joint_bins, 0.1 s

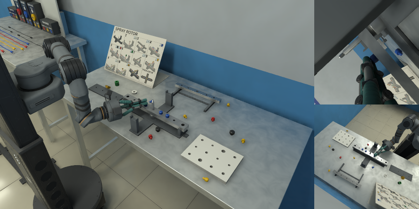R joints -8 117 81 107 61 105 -132, 394 -364 84, 92 -38 -6, -7 0 -100, 3. Torso joints 797. Base. Camera -277 -1012 777, 61 51 -61, 64 -77 -1

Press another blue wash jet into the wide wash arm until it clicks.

127 129 125 130 128 128 128 13 128 128 128 128
